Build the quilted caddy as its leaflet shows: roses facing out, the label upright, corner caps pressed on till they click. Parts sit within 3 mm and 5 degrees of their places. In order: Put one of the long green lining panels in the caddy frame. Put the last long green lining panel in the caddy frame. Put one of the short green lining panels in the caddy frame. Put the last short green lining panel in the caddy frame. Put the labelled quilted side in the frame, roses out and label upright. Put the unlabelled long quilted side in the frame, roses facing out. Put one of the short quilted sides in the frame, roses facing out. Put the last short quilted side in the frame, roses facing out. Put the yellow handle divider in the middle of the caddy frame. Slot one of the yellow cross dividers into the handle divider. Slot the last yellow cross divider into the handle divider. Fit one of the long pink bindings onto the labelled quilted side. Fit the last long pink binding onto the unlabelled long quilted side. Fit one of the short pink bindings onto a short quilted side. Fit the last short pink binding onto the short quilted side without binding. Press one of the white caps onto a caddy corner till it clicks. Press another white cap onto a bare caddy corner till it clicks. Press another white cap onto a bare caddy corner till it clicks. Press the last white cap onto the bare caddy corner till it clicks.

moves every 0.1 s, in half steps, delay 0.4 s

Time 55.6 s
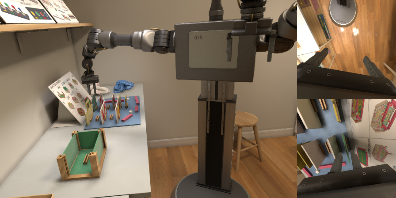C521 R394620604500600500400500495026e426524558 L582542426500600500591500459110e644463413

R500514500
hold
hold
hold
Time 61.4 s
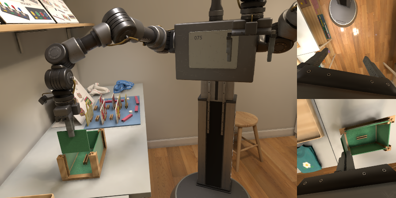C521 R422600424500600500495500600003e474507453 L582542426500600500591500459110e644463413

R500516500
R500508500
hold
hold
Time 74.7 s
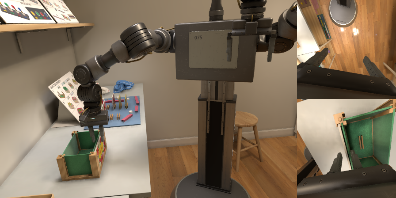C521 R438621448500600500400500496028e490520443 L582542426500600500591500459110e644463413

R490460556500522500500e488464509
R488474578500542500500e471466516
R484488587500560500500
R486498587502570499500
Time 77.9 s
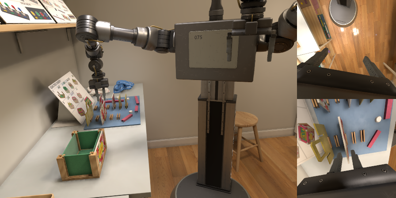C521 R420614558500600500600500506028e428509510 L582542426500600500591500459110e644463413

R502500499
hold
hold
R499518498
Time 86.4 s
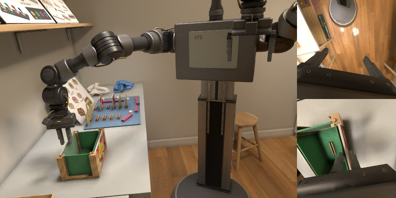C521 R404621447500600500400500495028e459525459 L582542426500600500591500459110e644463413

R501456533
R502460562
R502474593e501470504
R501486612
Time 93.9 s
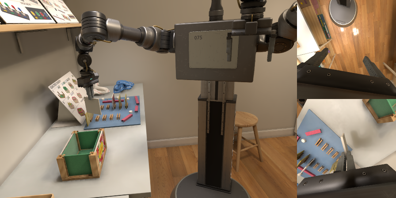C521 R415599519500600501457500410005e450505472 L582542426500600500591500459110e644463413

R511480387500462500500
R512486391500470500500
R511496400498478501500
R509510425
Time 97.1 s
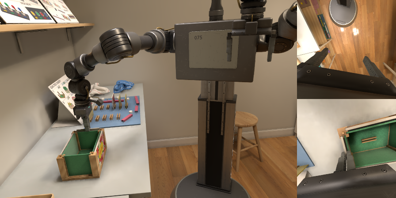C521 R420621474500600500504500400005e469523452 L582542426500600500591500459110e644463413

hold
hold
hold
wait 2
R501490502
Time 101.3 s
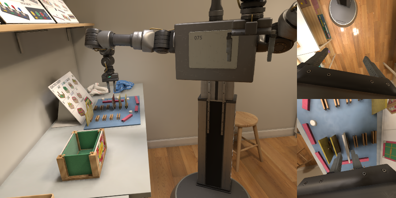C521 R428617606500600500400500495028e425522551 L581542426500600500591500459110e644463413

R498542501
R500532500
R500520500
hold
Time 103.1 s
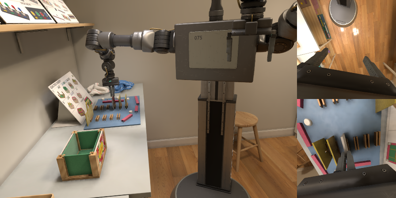C521 R428625606500600500400500494005e425523554 L582542426500600500591500459110e644463413

R500444452e499452449
R497460420
R497474395500502500500
R496482383500506500500
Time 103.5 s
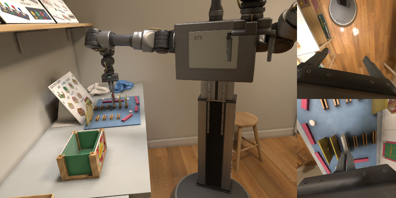C521 R428614605500600500400500494005e425520549 L582542426500600500591500459110e644463413

R497488379500510500500
R499488378499518498500
R499488378499526498500
R497488379499532498500
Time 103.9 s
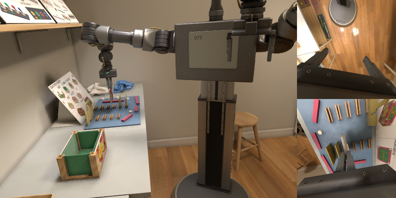C521 R428607592500600500400500495005e425513537 L582542426500600500591500459110e644463413

R496488377498536501500
R497488379498538501500
R497488379500538500500
R497488379500538500500
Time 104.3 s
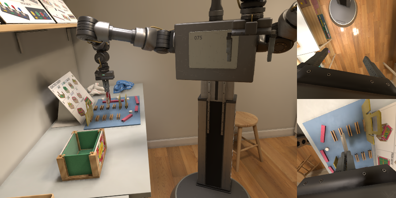C521 R427605566500600500400500509005e430506509 L581542426500600500591500459110e644463413

R499488378500538500500
R499488378498540501500
R497488379498538501500
R495488379498538501500e572480429
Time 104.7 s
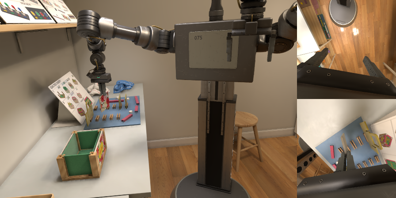C521 R426602542500600501406500533005e440502488 L581542426500600500591500459110e644463413

R497488379500538500500e574478437
R497488379500540500500e572482444
R497488379500540500500
R497486379498540501500e566500451
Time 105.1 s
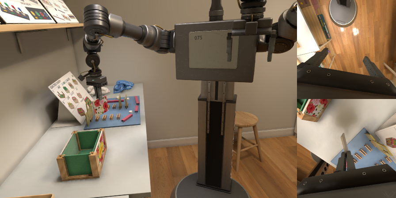C521 R425600518500600500418500557005e454499471 L582542426500600500591500459110e644463413

R497488379498538501500
R497488379500538500500
R497488379500538500500
R497488379498540501500
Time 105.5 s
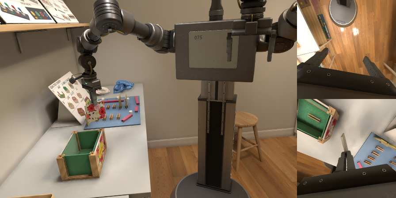C521 R425598495500600501435500576005e468496460 L582542426500600500591500459110e644463413

R497488379498540501500
R495488379498540501500
R496488377500538500500
R497488379498536501500
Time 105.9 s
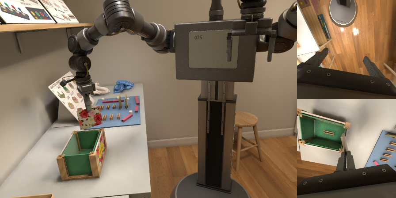C521 R424595471500600501457499590005e477496455 L582542426500600500591500459110e644463413

R497488381498530501500
R495494388498522501500
R497506402498514501500e477536498
R497518428e481544493
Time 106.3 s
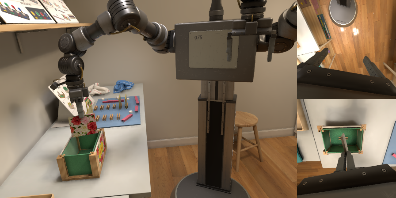C521 R423594450500600501479500598005e479496454 L582542426500600500591500459110e644463413

R499526459e487542491
R499522482500500500500e492528494
Re497516497
hold
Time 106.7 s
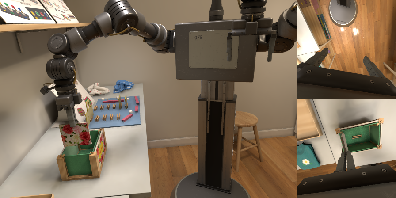C521 R423593426500600500495500600005e475502454 L582542426500600500591500459110e644463413

R501500502
hold
R500502500
R501510502
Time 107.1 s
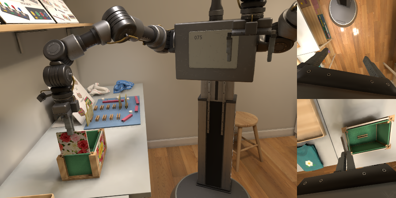C521 R422596422500600500495500600005e474505453 L581542426500600500591500459110e644463413

R501518502
R501520502
R500514500
R500508500
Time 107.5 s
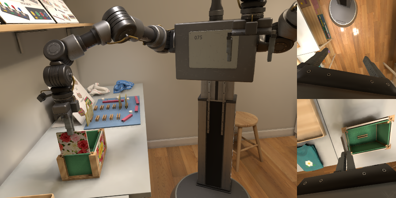C521 R422597422500600500495500600005e474506453 L582542426500600500591500459110e644463413

hold
hold
hold
R500516500
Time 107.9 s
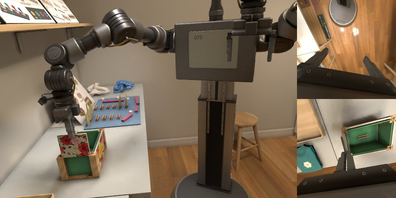C521 R422600423500600500495500600005e474508452 L581542426500600500591500459110e644463413

R500534500
R500560500
R500572500e494560491
R500574500e495566491
R500566500e493556496
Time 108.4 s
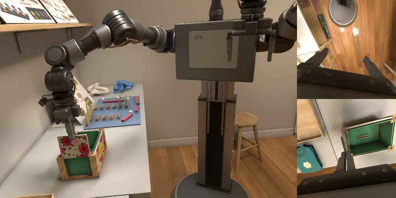C521 R422602423500600500495500600005e474508452 L582542426500600500591500459110e644463413

R500546500
R501530502
R501514502
hold
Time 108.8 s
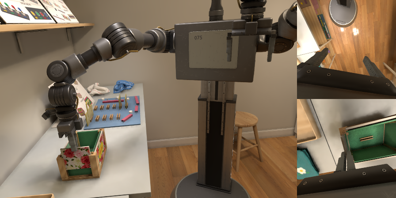C521 R422615422500600500495500600005e473519451 L581542426500600500591500459110e644463413

hold
R500500500
hold
R500500500500500500523
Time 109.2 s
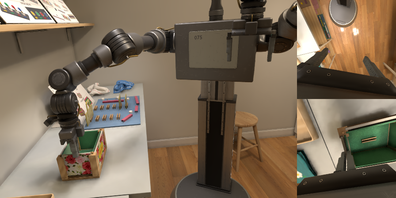C521 R422621423500600500495500600005e472524451 L582542426500600500591500459110e644463413

hold
hold
hold
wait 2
R501490502
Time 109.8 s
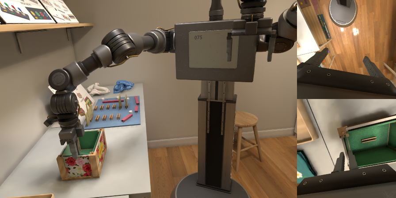C521 R422621422500600500495500600027e472524451 L582542426500600500591500459110e644463413

R501472502
R496458518500498500500
R492454546500494500500
R486462578500486500500
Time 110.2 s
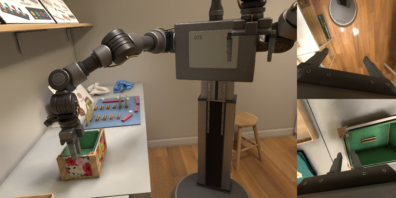C521 R422621423500600500495500600028e472524451 L581542426500600500591500459110e644463413

R483474600500476500500
R480484611500466500500
R478490613500462500500
R478492611502458499500
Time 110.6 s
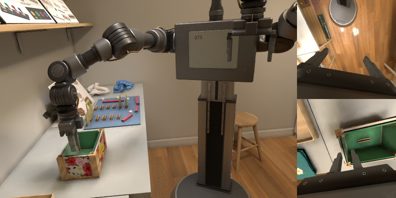C521 R421614428500600500493500600028e473519450 L582542426500600500591500459110e644463413

R479492609502458499500
R479492609502458499500e468498519
R479490609500458500500e460484527
R479490609500458500500e456484530
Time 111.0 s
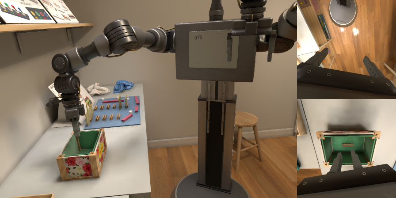C521 R417610452500600499467500595028e473516451 L582542426500600500591500459110e644463413

R481490608502458499500e453492533
R481492608502458499500e449486541
R479492609502458499500e446486545
R479490609500458500500
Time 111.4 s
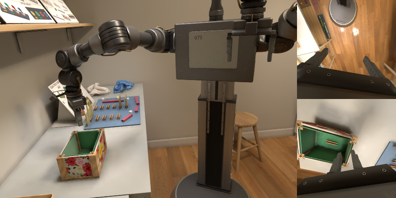C521 R413608473500600499442500582028e466515455 L582542426500600500591500459110e644463413

R479490609500458500500e442494555
R481492608500458500500e444482561
R479492607502458499500
R479490609502458499500
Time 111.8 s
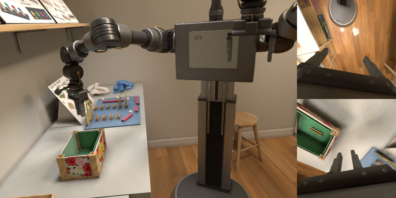C521 R410607492500600500424500565028e458513462 L582542426500600500591500459110e644463413

R479490609502458499500e447496572
R481490608500458500500e447486582
R479490609500458500500e450488586
R480490611500460500500
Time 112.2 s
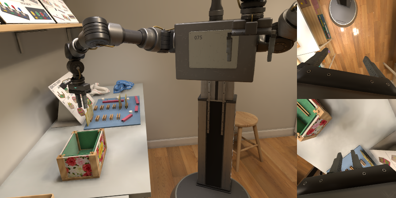C521 R405605513500600500409500541028e447511473 L582542426500600500591500459110e644463413

R480492613500462500500e458496590
R481496607500470500500e463490595
R483506598500482500500e468498589
R486516572500492500500e477512562
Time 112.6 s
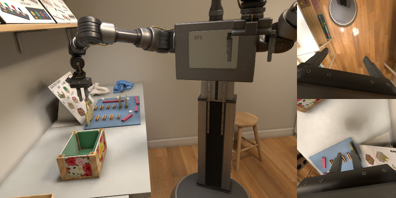C521 R401603537500600500401500510028e435510492 L582542426500600500591500459110e644463413

R491524544e485518537
R496522518501498502500
hold
R502502499
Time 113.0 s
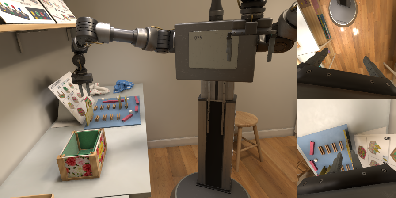C521 R398604556500600499400500496028e428510509 L582542426500600500591500459110e644463413

hold
R500500500
R500504500
R498520499
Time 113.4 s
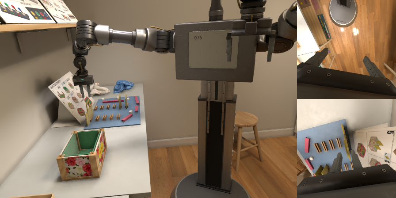C521 R397607558500600500400500495028e427512511 L581542426500600500591500459110e644463413

R498538499
R498556501
R501568502
R500572500
